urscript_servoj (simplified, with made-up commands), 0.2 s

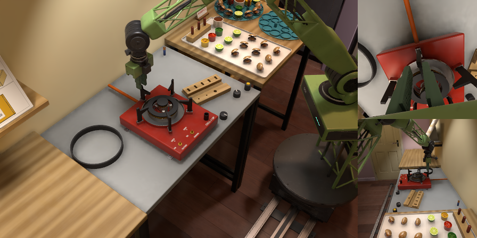R joints -5 40 85 0 55 46, 940 84 959, 0 1 -100, -65 -76 0, 20. Torso joints 545. Base. Camera 847 1260 1998, -3 -69 -72, -100 5 0
servoj([-0.0932, 0.6979, 1.4774, 0.0085, 0.9670, 0.7950])
rq_move(206)
set_torso([0.545])
set_base([0.000, 0.000, 0.0000])

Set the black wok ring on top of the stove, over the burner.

servoj([-0.1114, 0.7131, 1.4110, 0.0080, 1.0187, 0.8138])
rq_move(196)
set_base([0.000, 0.000, -0.0001])
